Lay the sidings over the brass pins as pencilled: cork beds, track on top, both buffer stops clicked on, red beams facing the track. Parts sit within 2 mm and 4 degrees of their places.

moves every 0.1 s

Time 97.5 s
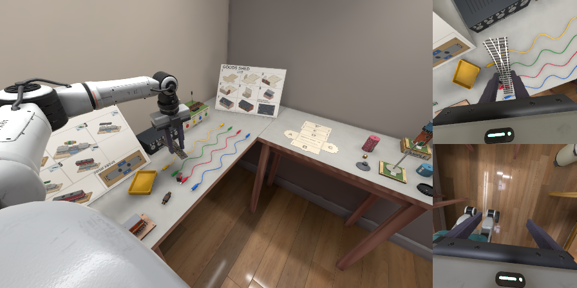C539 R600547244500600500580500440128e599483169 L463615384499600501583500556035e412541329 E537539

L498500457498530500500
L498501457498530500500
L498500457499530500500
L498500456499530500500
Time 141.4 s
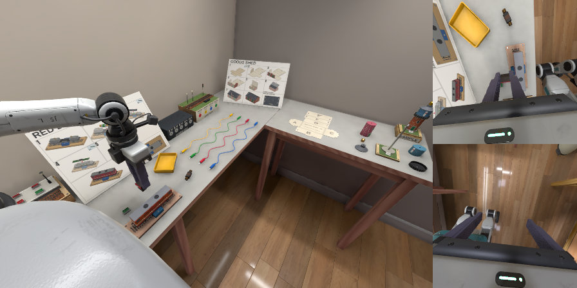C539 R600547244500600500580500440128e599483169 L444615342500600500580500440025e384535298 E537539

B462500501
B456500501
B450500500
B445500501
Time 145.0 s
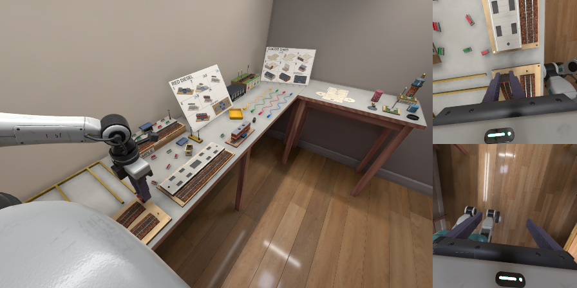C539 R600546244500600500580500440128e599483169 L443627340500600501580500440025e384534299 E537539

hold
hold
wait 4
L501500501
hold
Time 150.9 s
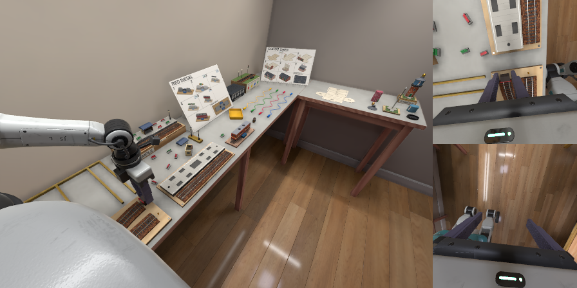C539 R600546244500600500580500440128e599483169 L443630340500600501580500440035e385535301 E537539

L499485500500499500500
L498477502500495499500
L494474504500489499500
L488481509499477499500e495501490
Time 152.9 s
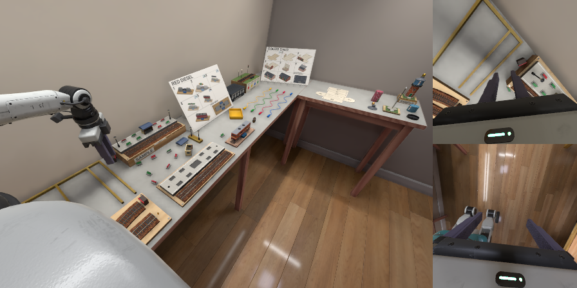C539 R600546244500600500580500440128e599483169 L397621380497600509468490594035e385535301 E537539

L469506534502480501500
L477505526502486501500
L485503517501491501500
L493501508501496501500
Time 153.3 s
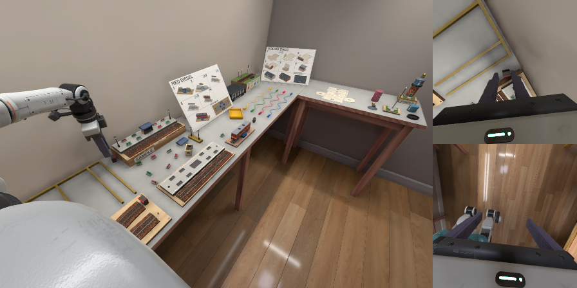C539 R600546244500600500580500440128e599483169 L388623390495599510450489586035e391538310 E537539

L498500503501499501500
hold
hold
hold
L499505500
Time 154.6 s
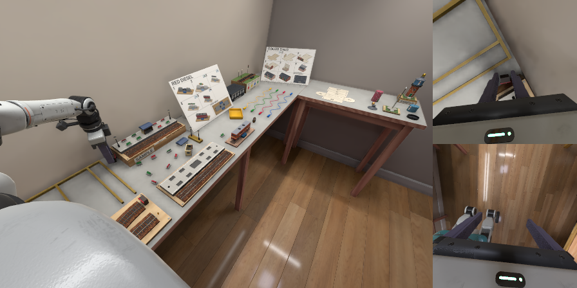C539 R600546244500600500580500440128e599483169 L387634391493599510448488585035e394541314 E537539

L500501500
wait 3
L500500500500500500465
hold
hold
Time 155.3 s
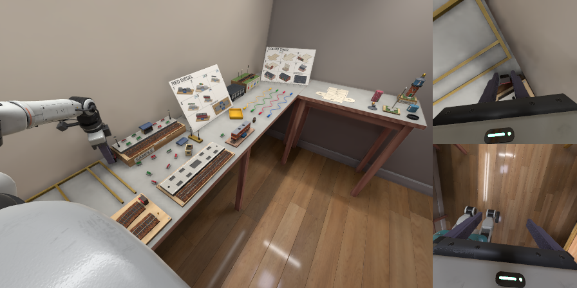C539 R600546244500600500580500440128e599483169 L387634391493599510448488585031e394541314 E537539

hold
hold
hold
hold
hold
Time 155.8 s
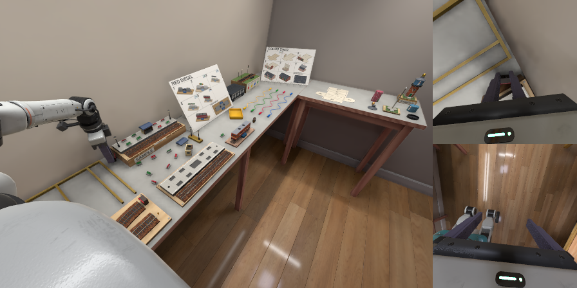C539 R600546244500600500580500440128e599483169 L387634391493599510448488585025e394541314 E537539

L501492499
L502482498
L503470496499501500500
L507464492499503500500
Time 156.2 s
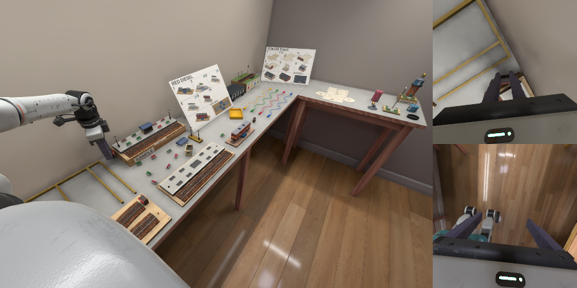C539 R600546244500600500580500440128e599483169 L388627391493599510449488585025e392539311 E537539

L516471482499508500500
L525483473499514499500e482492476
L532493466498519499500e483495474
L537499463497522499500
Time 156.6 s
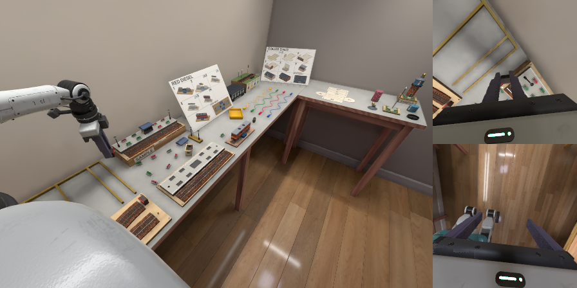C539 R600546244500600500580500440128e599483169 L398618380495599510467489594025e385536301 E537539

L538501462497524499500
L537502463497527499500
L535502467497531499500
L533501471497534499500
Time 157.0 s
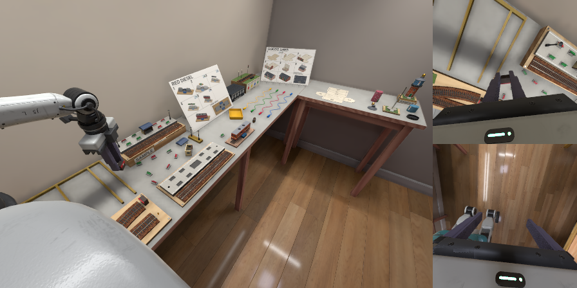C539 R600547244500600500580500440128e599483169 L414618365499600508507492599025e382533294 E537539

L530501475498537499500e498500495
L528501477498539500500e499502498
L528501478498539500500e501502502
L528501478498539500500e502501504
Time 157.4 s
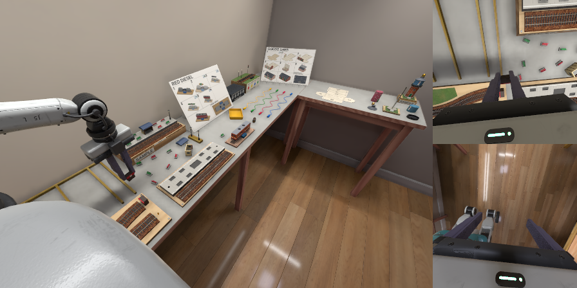C539 R600546244500600500580500440128e599483169 L427619354503600505560495580025e381533293 E537539

L528501478498540501500e501501504
L527501478499540501500e502502505
L527501478499539501500
L527501478499539501500
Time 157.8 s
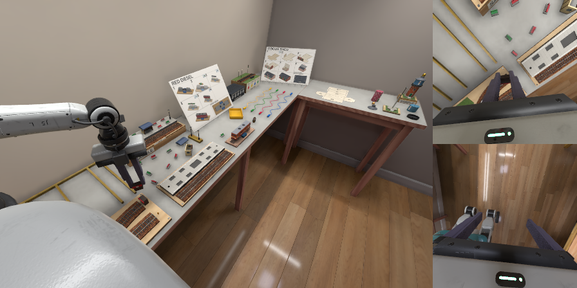C539 R600546244500600500580500440128e599483169 L439619344502600501595497531025e382534295 E537539

L527500479499539501500
L527500479499539501500
L527501479499539501500
L525503480500538501500
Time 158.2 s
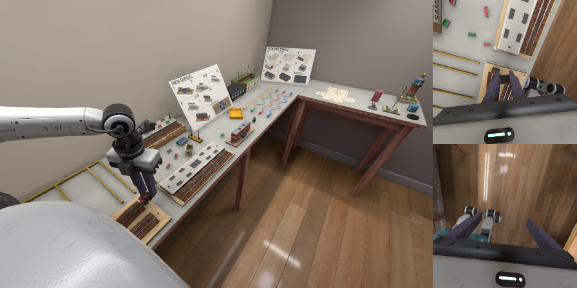C539 R600546244500600500580500440128e599483169 L451619335500600499596500472025e385535302 E537539

L520509484500530500500
L514516488500521500500
L507520494499511500500
L503518498500504500500
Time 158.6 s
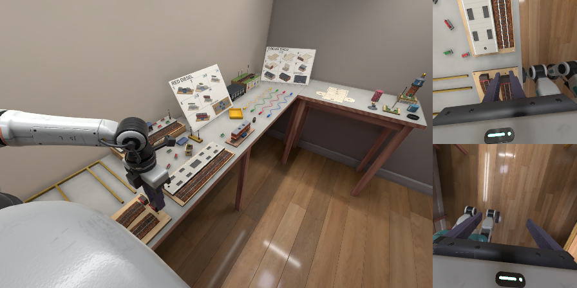C539 R600546244500600500580500440128e599483169 L457625330499600499581500441025e389537307 E537539

L500511500
L500503500
hold
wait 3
L500501501
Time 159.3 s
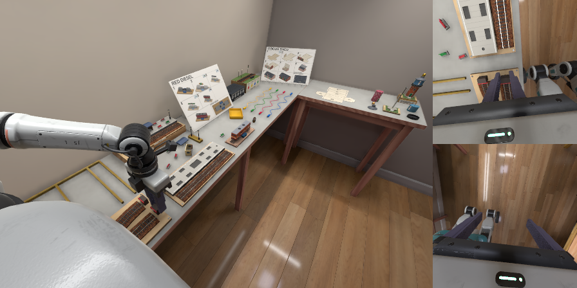C539 R600546244500600500580500440128e599483169 L457628330499600500581500441025e390538308 E537539

L501503501501500499500
L501504501
L500504500
L500505500
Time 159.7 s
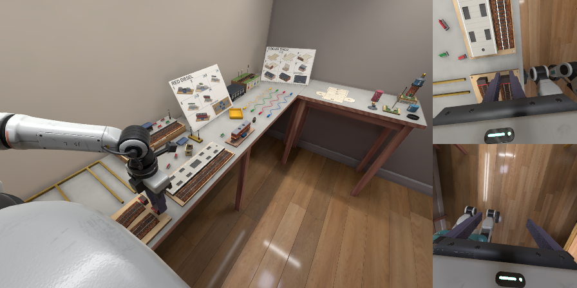C539 R600546244500600500580500440128e599483169 L458629330500600501581500441025e390538308 E537539

L500505500
L500504500
L500504501
L500503501
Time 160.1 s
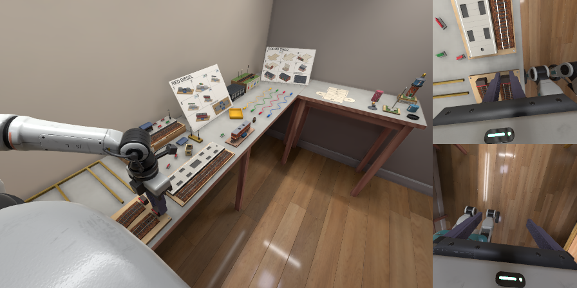C539 R600546244500600500580500440128e599483169 L457631330500600500581500441025e390538308 E537539

hold
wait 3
L501503500
L501507500
L500511500
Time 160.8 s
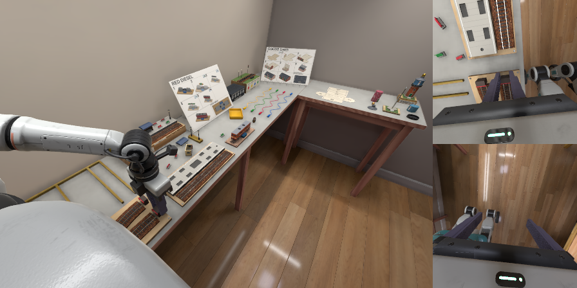C539 R600546244500600500580500440128e599483170 L457632330500600501581501441025e390538309 E537539

L500515500
L500516500
hold
hold
hold
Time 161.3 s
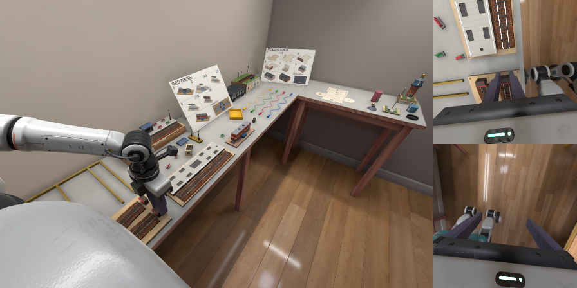C538 R600546244500600500580500440128e599483170 L457632331500600501581501441025e390538310 E537539

hold
L500511501
L500507501
L500502501
L500498501
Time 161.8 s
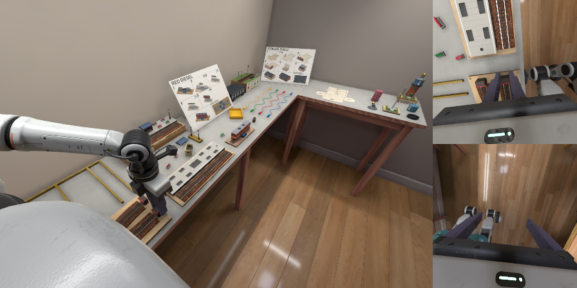C539 R600546244500600500580500440128e599483169 L457632330500600500581500441025e390538309 E537539

L501497501
hold
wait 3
L500497501500500500510
hold
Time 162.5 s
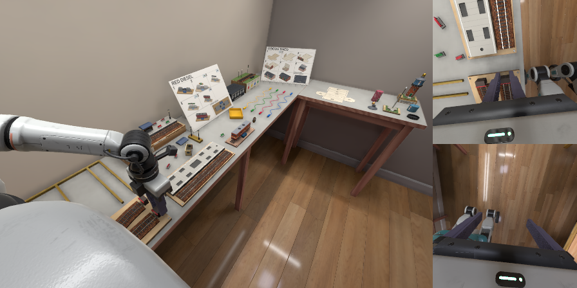C539 R600546244500600500580500440128e599482169 L457632330500600501581500441025e390538308 E537539

hold
hold
L500500499
hold
hold
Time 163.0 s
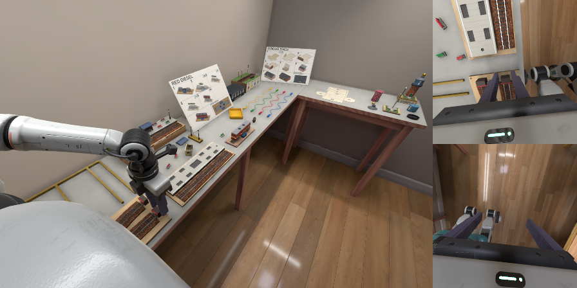C539 R600546244500600500580500440128e599483169 L457631330500600501581500441035e390538308 E537539

L500495500500500500515
L500489500
L500481500
L500472500
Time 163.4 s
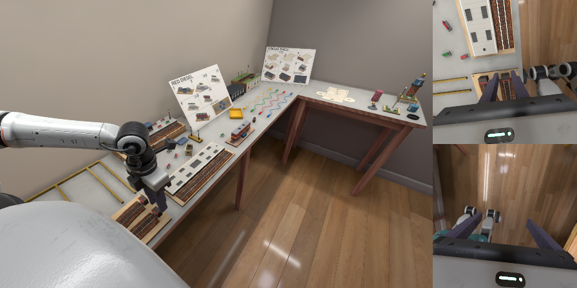C539 R600546244500600500580500440128e599483169 L457625330500600501581500441041e389537307 E537539

L500462500
L500455500
L500455500
L500460500
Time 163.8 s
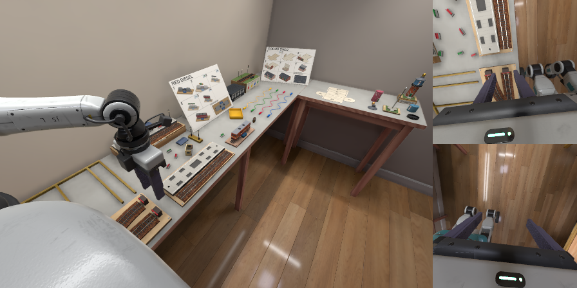C539 R600546244500600500580500440128e599483169 L457606330500600501581500441050e387535304 E537539

L500471500
L500481500e501504503
L500491500
hold
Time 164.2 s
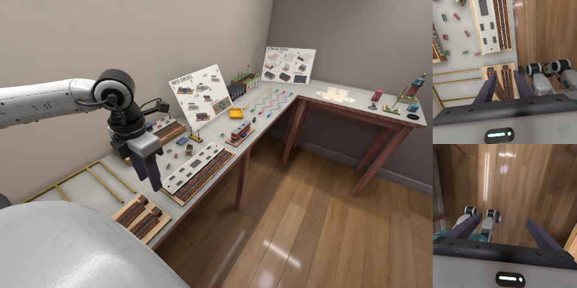C539 R600546244500600500580500440128e599483169 L458598330500600501581500441050e387536304 E537539

hold
hold
hold
hold
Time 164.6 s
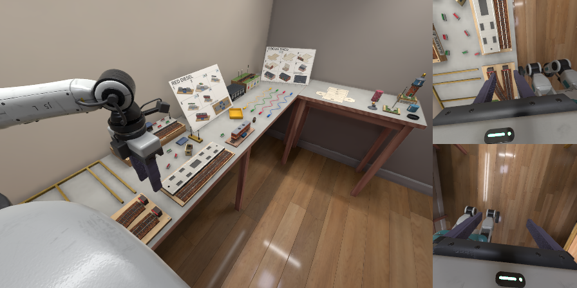C539 R600546244500600500580500440128e599483169 L457598330500600501581500441050e387536304 E537539

hold
hold
hold
hold
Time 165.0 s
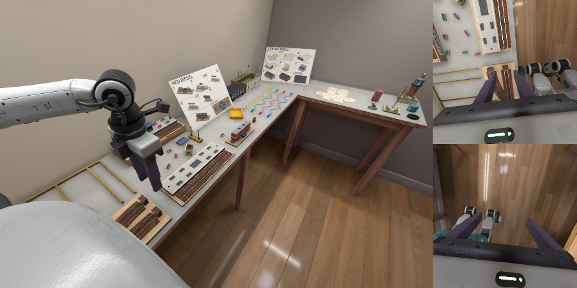C539 R600546244500600500580500440128e599483169 L457598330500600501581500441050e387536304 E537539

done
